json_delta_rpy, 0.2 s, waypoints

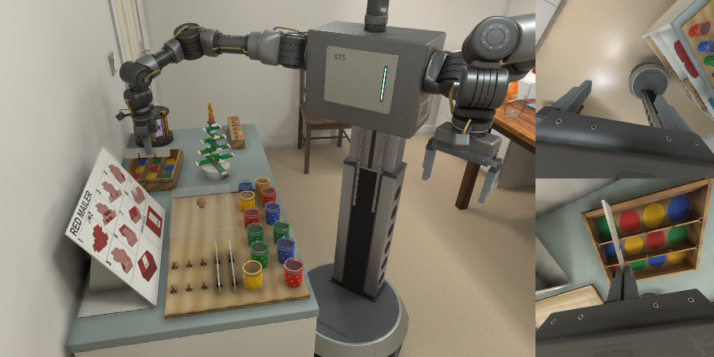R 400 -679 137, -1 0 -100, -78 -63 0, 2. L 408 351 359, 0 0 -100, -19 -98 0, 110. Base. Camera 1195 443 801, -69 -50 -52, -58 81 -1

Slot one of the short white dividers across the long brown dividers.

{"right": {"position": {"x": 0.5, "y": -1.4, "z": -41.2}, "rotation": {"roll": -0.2, "pitch": -0.3, "yaw": 0.2}, "grip": 0.00}, "left": {"position": {"x": 0.0, "y": 0.2, "z": -0.1}}}
